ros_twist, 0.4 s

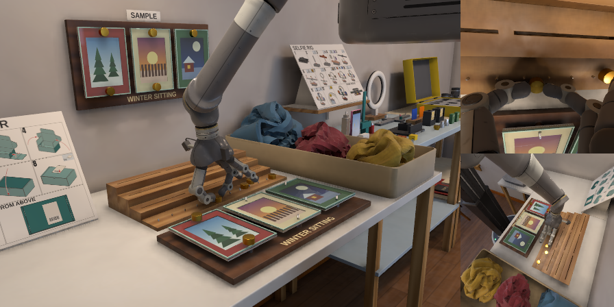R 562 -167 22, -3 -13 -99, -24 -96 14, 18, tips 0 -22 159, 30 122 159, 0 19 161, -30 124 157. Camera 16 666 401, 50 -83 -25, -86 -51 -3

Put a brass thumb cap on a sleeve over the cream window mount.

twist: {linear: {x: 0.000, y: 0.000, z: 0.016}, angular: {x: 0.00, y: 0.00, z: 0.00}}
gripper: {position: 0.003}
thumb: {thumb_x: 0.000, thumb_y: 0.005, thumb_z: -0.003}
index: {index_x: 0.000, index_y: -0.025, index_z: 0.021}
middle: {middle_x: 0.000, middle_y: -0.011, middle_z: -0.004}
ring: {ring_x: 0.000, ring_y: -0.030, ring_z: 0.024}
